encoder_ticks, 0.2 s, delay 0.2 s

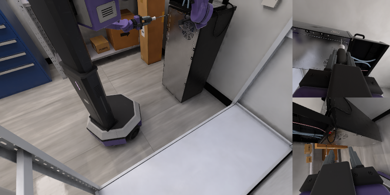R joints 145 25 -45 123 -100 76 57, 440 -444 981, 80 32 -50, -21 -64 -74, 47. L joints 20 21 122 86 -90 34 13, 585 4 856, 92 -39 0, 0 1 100, 29. Torso joints 785. Base. Camera -403 -727 1312, 51 41 -76, 60 -80 -3
3700,2331,1539,3450,909,2910,2699,47,2271,2291,3432,3023,1029,2436,2201,29,785,0,0,2048

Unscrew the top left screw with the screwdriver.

3700,2331,1539,3449,909,2910,2699,47,2276,2293,3426,3025,1043,2443,1541,20,785,0,0,2048
